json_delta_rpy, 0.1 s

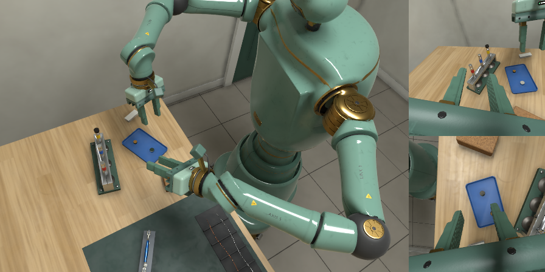R 541 -30 158, -8 25 -97, 86 50 5, 44. L 576 185 238, 58 -74 -34, -79 -43 -43, 34. Camera 675 586 946, -28 -52 -81, -94 33 11

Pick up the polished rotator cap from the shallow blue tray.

{"right": {"position": {"x": 1.1, "y": 3.4, "z": -12.9}, "rotation": {"roll": 0.8, "pitch": 0.4, "yaw": -2.9}}, "left": {"position": {"x": 2.8, "y": -2.4, "z": -5.9}, "rotation": {"roll": -4.2, "pitch": 1.1, "yaw": 2.7}}}
